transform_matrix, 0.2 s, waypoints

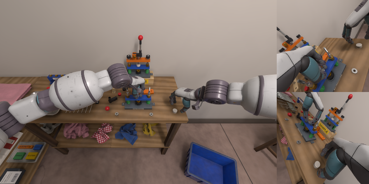R 639 -238 59, 3 1 -100, 87 50 3, 51, tips 21 22 154, 34 94 154, 9 95 155. L 695 1 96, 2 -1 -100, -86 50 -3, 7, tips 21 -43 153, 34 -69 155, 9 -71 155. Base. Head 0 46. Camera 214 0 619, 70 0 -72, 0 -100 0
right matrix: -0.500 0.866 0.031 0.639 0.866 0.500 0.011 -0.238 -0.006 0.033 -0.999 0.059; gripper: 0.051; thumb: 0.021 0.022 0.154; index: 0.034 0.094 0.154; middle: 0.009 0.095 0.155
left matrix: -0.502 -0.864 0.025 0.695 -0.865 0.502 -0.013 0.001 -0.001 -0.028 -1.000 0.096; gripper: 0.007; thumb: 0.021 -0.043 0.153; index: 0.034 -0.069 0.155; middle: 0.009 -0.071 0.155
base: 0.000 0.000 0.000
head: -0.004 0.803

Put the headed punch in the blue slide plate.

right matrix: -0.500 0.866 0.029 0.639 0.866 0.500 0.012 -0.239 -0.004 0.032 -0.999 0.048; gripper: 0.052; index: 0.034 0.093 0.154; middle: 0.009 0.094 0.155
left matrix: -0.502 -0.864 0.024 0.696 -0.865 0.502 -0.012 0.001 -0.002 -0.026 -1.000 0.095; gripper: 0.012; thumb: 0.021 -0.040 0.152; index: 0.034 -0.073 0.155; middle: 0.009 -0.075 0.155
